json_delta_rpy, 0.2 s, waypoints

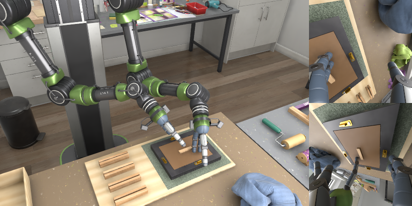R 503 283 98, 37 51 -77, -92 9 -38, 126, tips 0 -75 145, 12 74 147, -12 74 147. L 611 337 82, 47 -16 -87, 82 -29 49, 126, tips 0 75 145, 12 -73 147, -12 -72 148. Base. Camera 1157 -65 809, -75 29 -60, 35 94 1

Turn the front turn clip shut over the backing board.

{"right": {"position": {"x": 0.9, "y": 0.5, "z": -13.7}, "rotation": {"roll": -0.1, "pitch": 0.1, "yaw": 0.0}, "thumb": {"thumb_x": 0.0, "thumb_y": 0.3, "thumb_z": -0.2}, "index": {"index_x": 0.0, "index_y": -0.4, "index_z": 0.4}, "middle": {"middle_x": 0.0, "middle_y": 0.0, "middle_z": 0.5}}, "left": {"position": {"x": -1.4, "y": -1.6, "z": -16.3}, "rotation": {"roll": -0.8, "pitch": -2.5, "yaw": -1.2}, "index": {"index_x": 0.0, "index_y": -8.0, "index_z": -3.9}, "middle": {"middle_x": 0.0, "middle_y": -9.6, "middle_z": -3.9}}, "base": {"forward": 0.0, "left": 0.5, "turn_left": 0.0}}
